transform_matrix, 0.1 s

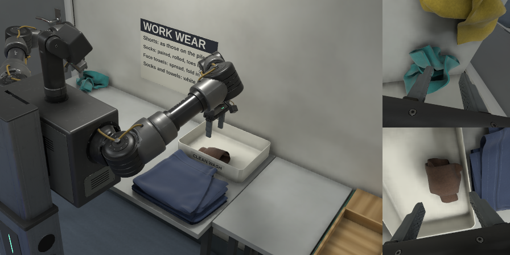R 612 -195 906, -1 0 -100, -100 -5 1, 74. L 610 642 871, 34 42 -84, -10 91 41, 45. Base. Camera -620 -1004 1847, 67 51 -54, 63 -78 5
right matrix: 0.051 -0.999 -0.005 0.612 -0.999 -0.051 0.000 -0.195 0.000 0.005 -1.000 0.906; gripper: 0.074
left matrix: -0.936 -0.101 0.338 0.610 0.053 0.907 0.417 0.642 -0.348 0.408 -0.844 0.871; gripper: 0.045
base: 0.000 0.000 0.000

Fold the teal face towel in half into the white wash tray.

right matrix: 0.051 -0.999 -0.005 0.612 -0.999 -0.051 -0.001 -0.195 0.000 0.005 -1.000 0.907
left matrix: -0.926 -0.120 0.357 0.613 0.045 0.907 0.420 0.644 -0.374 0.405 -0.835 0.866; gripper: 0.041
